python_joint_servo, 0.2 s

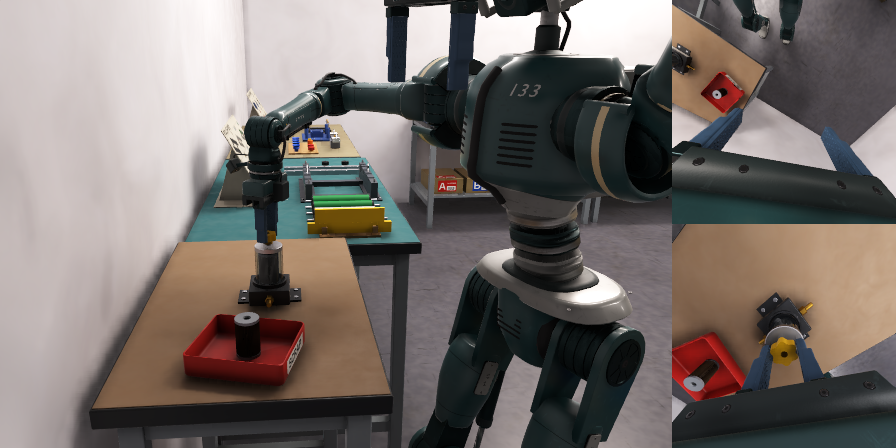R joints 88 72 -98 113 -95 81 87, 401 -339 143, 1 -1 -100, -71 -70 0, 34. L joints 153 35 -120 95 -41 99 -130, 377 177 487, 0 0 -100, 0 100 0, 110. Torso joints 478. Base. Camera 744 728 527, -40 -86 -31, -91 42 0
right.servo_j([1.539, 1.259, -1.708, 1.973, -1.656, 1.420, 1.517])
right.gripper.move(0.034)
left.servo_j([2.679, 0.612, -2.102, 1.660, -0.712, 1.722, -2.273])
left.gripper.move(0.110)
torso.move(0.478)
base.move(0.000, 0.000, 0.000)

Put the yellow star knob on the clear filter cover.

right.servo_j([1.563, 1.257, -1.741, 1.978, -1.649, 1.413, 2.054])
right.gripper.move(0.000)
left.servo_j([2.680, 0.613, -2.101, 1.659, -0.711, 1.724, -2.273])
